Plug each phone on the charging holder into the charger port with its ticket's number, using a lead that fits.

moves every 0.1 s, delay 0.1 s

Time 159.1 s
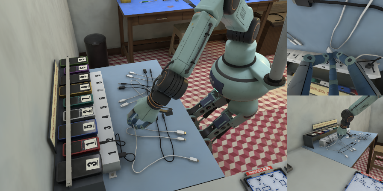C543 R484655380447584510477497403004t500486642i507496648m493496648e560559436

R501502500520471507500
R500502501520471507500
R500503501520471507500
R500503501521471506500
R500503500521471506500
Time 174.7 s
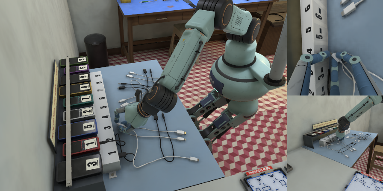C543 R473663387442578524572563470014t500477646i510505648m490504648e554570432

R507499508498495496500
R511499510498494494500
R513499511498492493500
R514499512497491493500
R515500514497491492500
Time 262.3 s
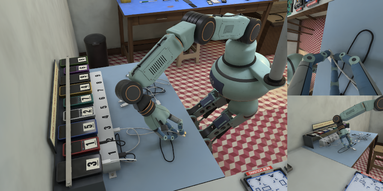C543 R524660374566575493425566508004t500479649i504501643m495501643e543585435

Rt500504499
Rt500506499
hold
hold
hold
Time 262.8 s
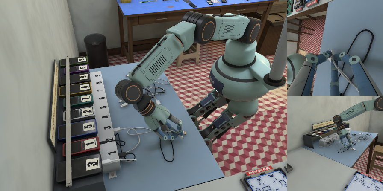C543 R524660374565575493425566508003t500481650i505501643m495501642e543585435

Rt500505497m506499496
Rt500518492i494498497m505499497
Rt500526487i495499498m504499498
Rt500530484
Rt500530482i493493496m504496498
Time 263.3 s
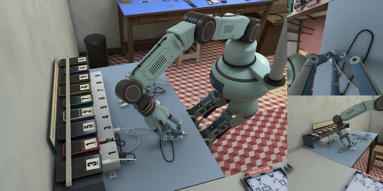C543 R524660374565575493425566508002t500487649i505505643m495504643e543585435

Rt500528481i491486493m507489495
Rt500524483i490479489m510481490
Rt500521486i490475487m509476488
Rt500518488i489475486m511476486
Rt500516489i489475485m511476485
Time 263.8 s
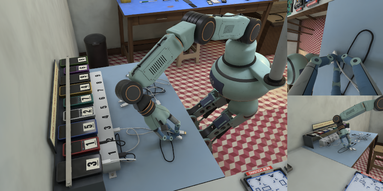C543 R524660374565575493425566508001t500495645i504509645m495508645e543585435

hold
hold
hold
hold
R500504499501500504500t500504499i490495493m509498495
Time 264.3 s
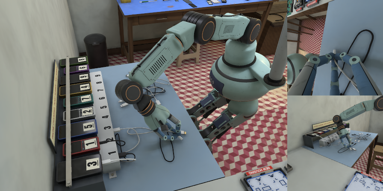C543 R524660374565575493425566508000t500490647i506503645m494501644e543585435

R500508498501500509500t500506499i485493489m513498492
R501509497501500512500t500508498i482492487m516497489
R501510498502500511500t500511496i481490486m519494487
R500508499501500507500t500513494i482488486m519491485
Rt500515492i483486486m518488485
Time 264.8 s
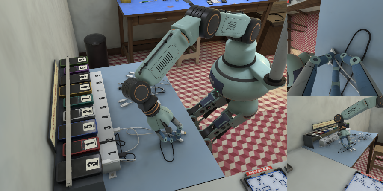C543 R524663373554584494417555509001t500489648i506506645m497505643e546579434

hold
Rt500503499i495494496m502495498
R501505500t500499499i503498500m494500503
Rt500485499i516506501m479507504
Rt500471497i529513499m466514501
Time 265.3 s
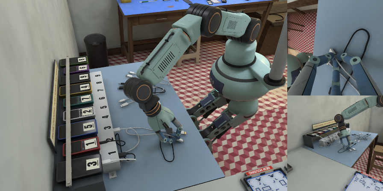C543 R524663373553585494416553509003t500489648i507507646m496506645e547578434

Rt500472498i528514499m473513500
Rt500487500i523513499m480513500
R500501500501500502500t500499501i516510500m487510501
R500500500501500505500t500503501i511509501m490510501
R501499500501500508500i507507501
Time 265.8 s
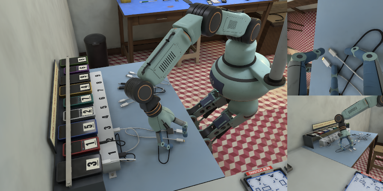C543 R524663373551586494415552509060t500462646i535517644m468515645e547577434

R501497500501500509500i503506502m495508502
R501494500502500511500i500504502m498506502
R501490500502500512500i494498501m500503501
R501486500501500512500i491495501m505497500
R501484500501500512500i492494500m507494500
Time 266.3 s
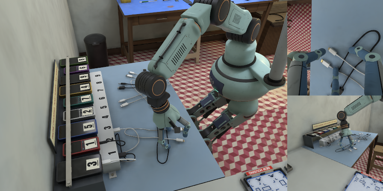C543 R524661373535594496407535510070t500464646i539524646m461525647e553566436

R501488500501500508500m506494500
Rm504496500
hold
R499500500
hold
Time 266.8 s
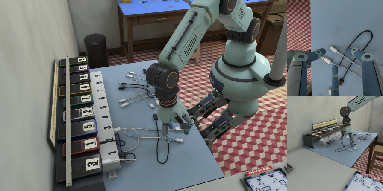C543 R524656373524597497404524510057t500464646i532518646m468518647e557560437

hold
R502502499501501506500
R503505499502502512500
R505505499503503515500
R504505499503503514500
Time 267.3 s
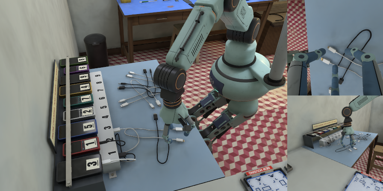C543 R524658373513599498402513513057t500464646i532518646m469518647e560557437

R504505499502503514500
R504505499502502513500
R503503499501501509500
hold
hold
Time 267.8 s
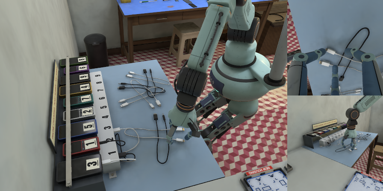C543 R526660372492600501402492517057t500464646i532518646m469518647e566553437

hold
Rt500503500i494497501m507496500
Ri495498502m504497502
Rt500502500i495497501m505497501
Ri496497501m505497501
Ri495497501m505497501
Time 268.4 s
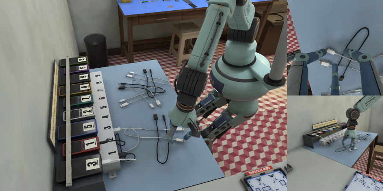C543 R526660372492600501402492517049t500466646i527516648m473515648e566552437

Ri495497501m505497501
Ri494497500m506497500
Ri493496499m508496499
Ri493496498m508496498
Ri493496498m507496498
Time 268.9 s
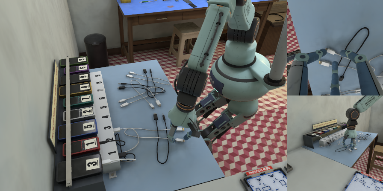C543 R526660372492600501402492517036t500466646i520511648m481511649e566552437

Ri494497498
Ri496498499
hold
R499504500500498498500
R499508499500497496500
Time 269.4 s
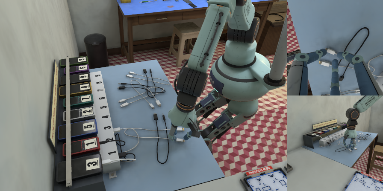C543 R526660372492600501402492517026t500466646i512507646m488507647e566552437

R499509499500497497500
R500508500
R500506500
R500505500
hold
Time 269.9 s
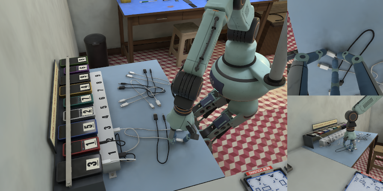C543 R525664372496600501401496513025t500466646i512507646m488507647e565555435

hold
hold
Ri495497500m506497499
Rt500501500
Ri494497499m506496499
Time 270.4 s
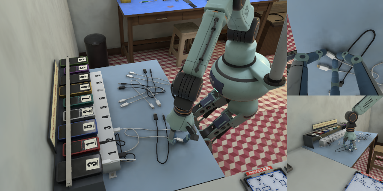C543 R525664372496600501401496513022t500466646i510506647m490506646e564555435

Ri495497498m505497498
Ri492495496m507495497
Rt500502500i492495496m508495496
Ri491495496m509496496
Rt500504500i490496495m511496495
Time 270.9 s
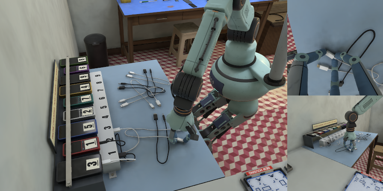C543 R525664372496600501401496513019t500465647i508503647m492503647e564555435

Rt500505499i489497494m512497494
hold
hold
R499499500499500494500t500508498i492496496m508496496
R497496500498500488500t500514495i484492490m516492490
